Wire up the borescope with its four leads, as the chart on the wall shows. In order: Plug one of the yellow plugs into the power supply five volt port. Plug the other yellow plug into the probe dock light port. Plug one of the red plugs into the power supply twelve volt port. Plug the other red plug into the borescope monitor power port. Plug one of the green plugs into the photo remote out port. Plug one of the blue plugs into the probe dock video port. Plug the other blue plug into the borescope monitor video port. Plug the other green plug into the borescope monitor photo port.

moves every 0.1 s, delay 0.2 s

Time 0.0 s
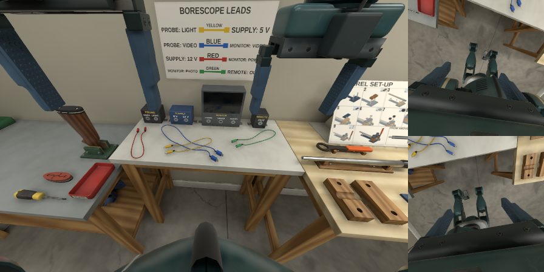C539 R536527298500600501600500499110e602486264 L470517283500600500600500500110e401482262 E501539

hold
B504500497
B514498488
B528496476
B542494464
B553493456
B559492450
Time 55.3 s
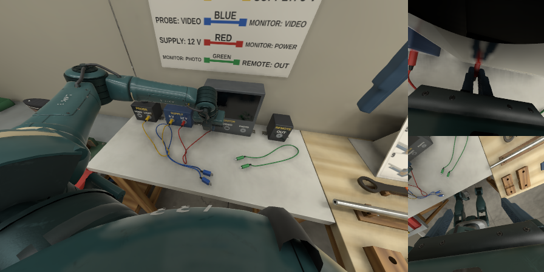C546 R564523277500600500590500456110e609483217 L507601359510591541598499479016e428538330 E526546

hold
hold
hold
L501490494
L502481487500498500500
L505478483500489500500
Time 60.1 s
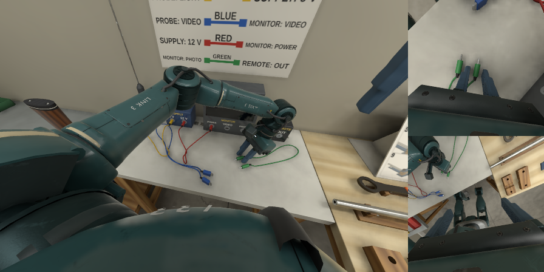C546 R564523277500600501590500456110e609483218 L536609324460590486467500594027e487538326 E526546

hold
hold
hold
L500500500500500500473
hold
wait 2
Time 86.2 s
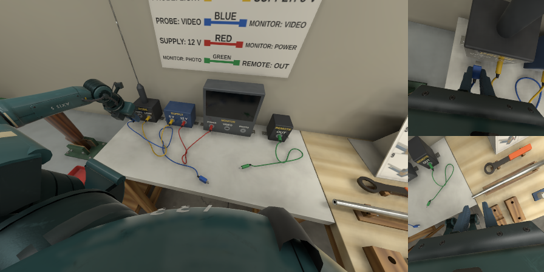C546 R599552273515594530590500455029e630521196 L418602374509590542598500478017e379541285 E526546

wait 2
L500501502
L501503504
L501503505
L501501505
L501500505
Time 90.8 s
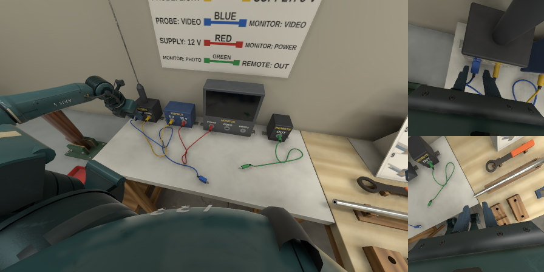C546 R592554275516595527587499450029e629517206 L420598373509590542598501478033e379541284 E526546

R453520513494526507500 L534463473497505500500
R453519512494527507500 L537466472498505500500
R452521512494527508500 L539468471498505500500
R453521513496526509500 L540470471497506501500
R453520513497526509500e478500539 L542471471497506501500
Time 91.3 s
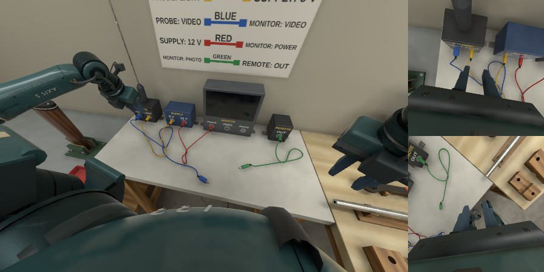C546 R567565281514599508556499417029e620509237 L436578359512591539596500471030e379540285 E526546

R453521513498527510500e477502536 L543472471498505500500
R453521513498527510500e478504532 L543472472498505500500
R454521513499527510500e480509529 L544473472497506501500
R454521513501527510500e479511527 L543475472497505501500
R454522514502527510500e479511525 L540477474498504500500e524474528
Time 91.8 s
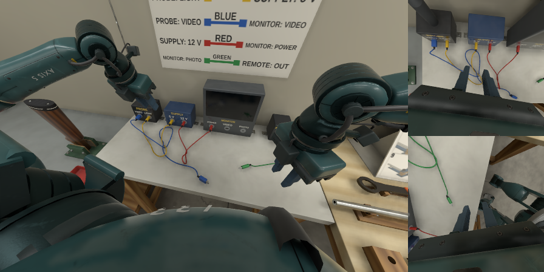C546 R544576287501600499515499401029e610510253 L456564346514592536593500463030e384535295 E526546

R454522514502526510500e478511523 L535480478498504500500e523475524
R454523514503526510500 L526486484e519480517
R455524513504526509500 L517491490
R458524512504521508500 L508496495
R463523511504515506500
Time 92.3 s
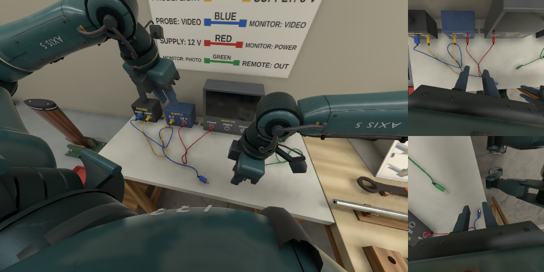C546 R520588294484599504467499406029e597516267 L475553334515594531590500456030e396523309 E526546

R474520509503508503500
R485515506 L500500500
R494508503
hold
hold
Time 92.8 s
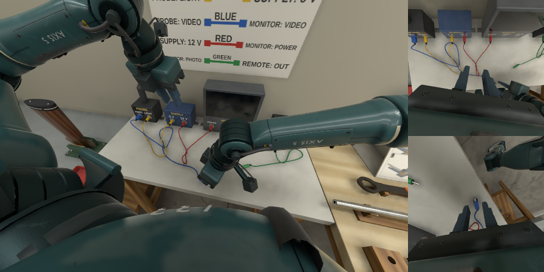C546 R503599298479597513446499416029e584522276 L478552332515594531590500456030e398521310 E526546

hold
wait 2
R500502501500502500500
R500504501
R500505501500502500500
R500506501
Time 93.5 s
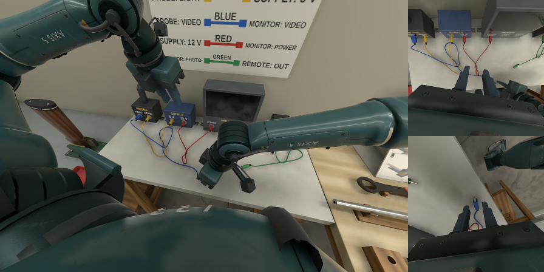C546 R503600299478597514445500416029e584522276 L478552332515594531590500456030e398521310 E526546

R500506500
R500506499
R500506499
R500506500
R500505501
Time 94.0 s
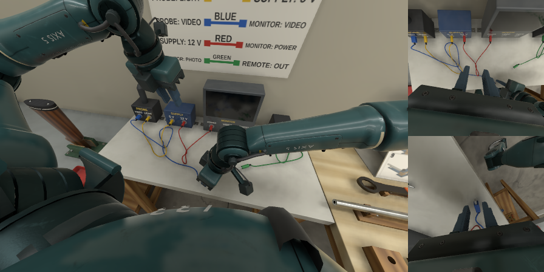C546 R503603299479597514444500417029e584524276 L478552332515594531590500456030e398521310 E526546

R500505500
R500506500
R500506500
R500506500
R500506500
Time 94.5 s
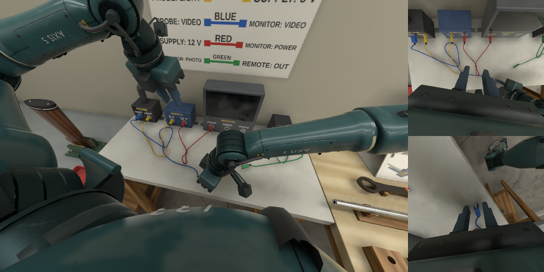C546 R503607299479597514444500417029e583526277 L478552332515594531590500456030e398521310 E526546

R500506500
R500506500
R500506500
R500500500
hold
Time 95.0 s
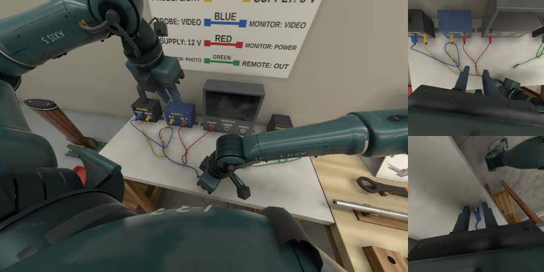C546 R503609299479597514444500417029e583528277 L478552332515594531590500456030e398521310 E526546

hold
hold
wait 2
R500500500500500500471
hold
hold
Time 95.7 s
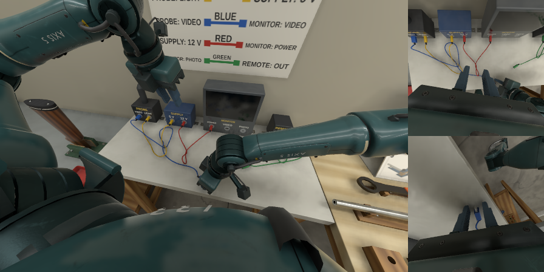C546 R503609299479597514444500417029e583528277 L478552332515594531590500456030e398521310 E526546

hold
hold
hold
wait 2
R500488500501498500500
R501477501503494499500
